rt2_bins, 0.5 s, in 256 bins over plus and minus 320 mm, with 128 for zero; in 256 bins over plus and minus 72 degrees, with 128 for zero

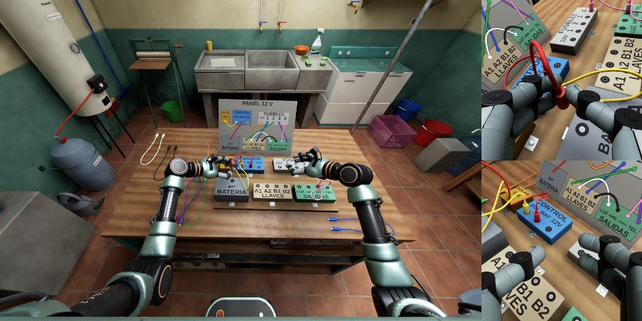R 601 -213 213, 68 51 -53, 66 -74 12, 31, tips 0 -25 145, 12 24 146, -12 24 147. L 616 38 166, 43 -78 -44, -90 -37 -22, 4, tips 0 11 145, 12 -8 146, -12 -12 147. Base. Head 0 48. Camera 133 -1 746, 67 0 -74, 0 -100 0

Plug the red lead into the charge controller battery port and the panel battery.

0 91 125 138 133 138 126 191 128 128 128 128 128 128 128 128 128 121 128 128 128 128 128 255 128 128 128 128 128 128 128 128 128 128 128 128 128 128
